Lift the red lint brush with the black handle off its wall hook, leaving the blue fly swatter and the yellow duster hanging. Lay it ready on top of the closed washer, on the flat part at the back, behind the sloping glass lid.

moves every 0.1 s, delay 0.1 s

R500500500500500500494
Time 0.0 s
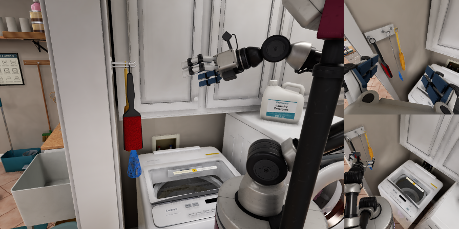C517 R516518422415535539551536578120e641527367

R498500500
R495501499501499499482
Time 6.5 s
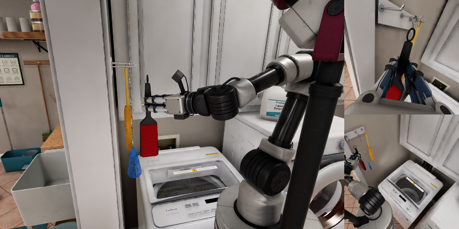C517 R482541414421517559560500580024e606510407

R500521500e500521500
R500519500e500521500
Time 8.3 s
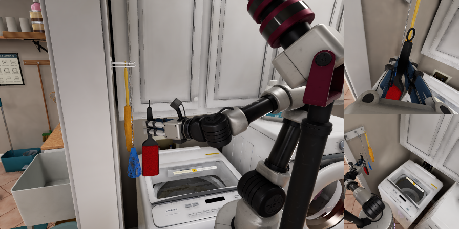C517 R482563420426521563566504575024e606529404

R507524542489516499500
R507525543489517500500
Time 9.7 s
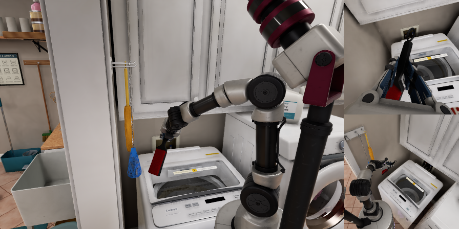C517 R494601486482564575594533494024e569525400

R513529547491513506500
R513529547491513506500
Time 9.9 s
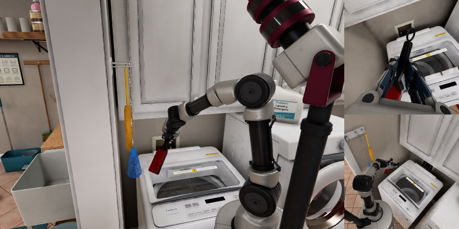C517 R497608496487569571592536483024e563526406

R513529547492513507500
R513530547493513507500
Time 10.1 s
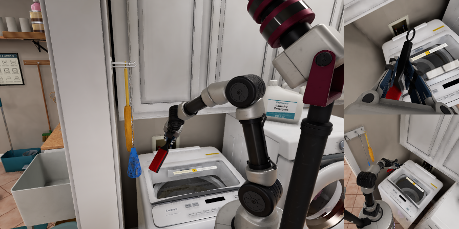C517 R499614506491573568588538471024e558528413

R514530546494512507500
R514530547494512508500
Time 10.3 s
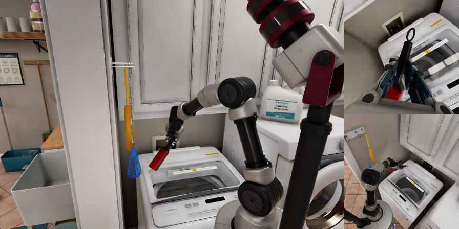C517 R501618514492576565584540463024e554531421

R515531547495512508500
R515531546495512508500
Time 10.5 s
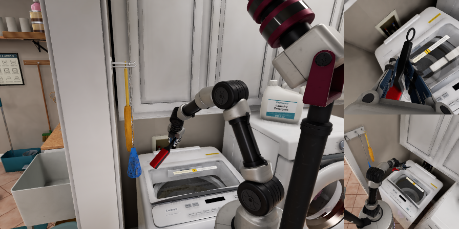C517 R505626526495579561577543452024e551535430

R515531545496512508500
R515531545496512508500
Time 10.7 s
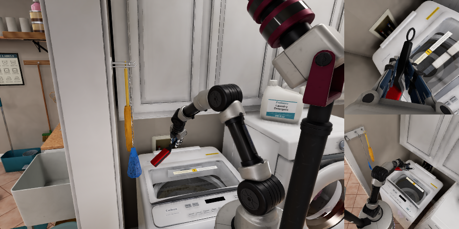C517 R507632534495581559571544445024e550540438

R516532545496512508500
R516533545497512509500
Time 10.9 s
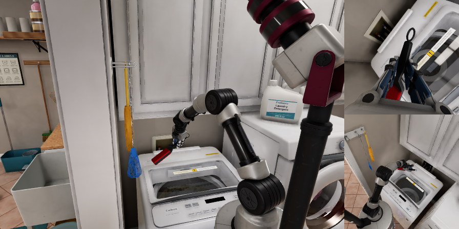C517 R511640545496583556561546436024e549547447

R517533544497511509500
R517533544498511510500
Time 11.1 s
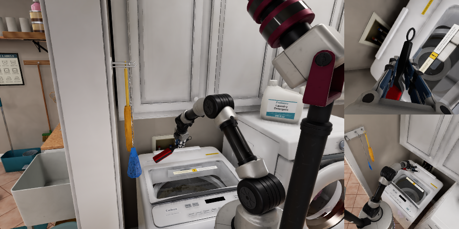C517 R515647555496584554553547429024e549554455

R517533543498511510500
R518534543498511510500
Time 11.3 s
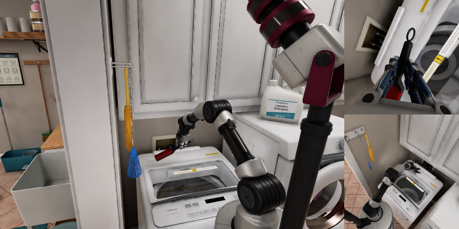C517 R518653564494585552543549424024e550562463

R519534542499511511500
R519533541501510512500
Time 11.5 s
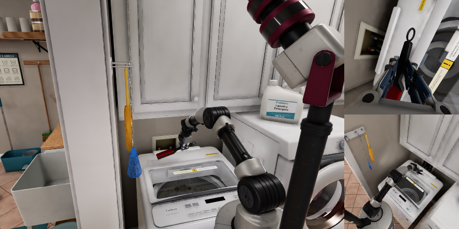C517 R522661573493586551533550420024e551572470

R517531538502509512500
R514526532503507510500
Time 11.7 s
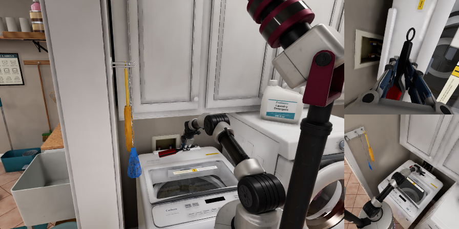C517 R526668582489585551523552418024e554584475

R511521525503505508500
R507514517503503506500
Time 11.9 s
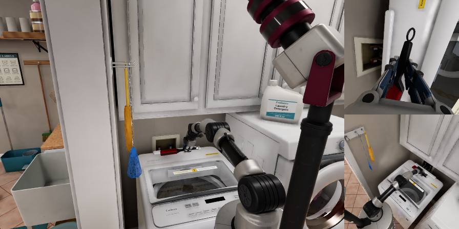C517 R530674589486584553514554417024e557594479

R504508511502502504500
R502503505
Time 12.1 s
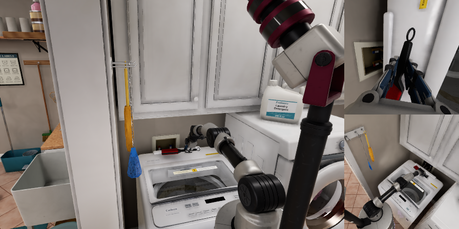C517 R531677593484582554509556418024e559601481

R500501501501501501500
hold
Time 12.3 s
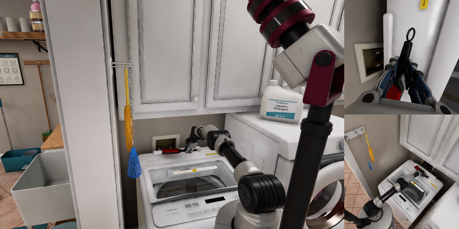C517 R532678594483582555508557418024e559604481

hold
R499504500
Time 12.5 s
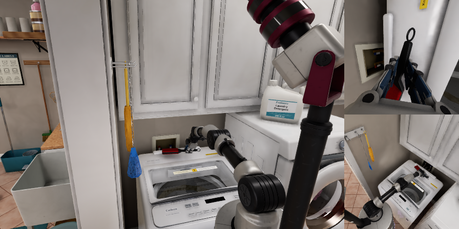C517 R532678594483581556507558419024e559603481

R499508501
R499511500
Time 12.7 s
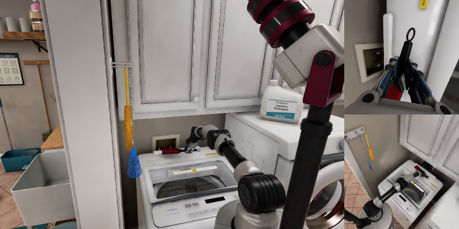C517 R532678594483581556507558419024e559603481

R500510500
R500508500
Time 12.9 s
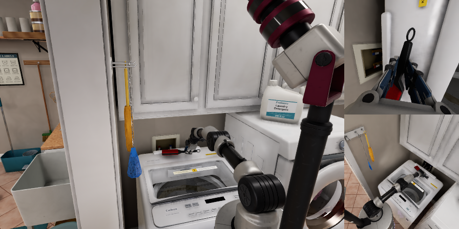C517 R532681594483581556507557418024e559605481

R500507500
R500506500
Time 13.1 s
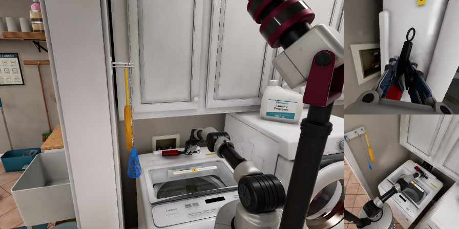C517 R532682594483581556507558419024e559607482

R500505500
hold
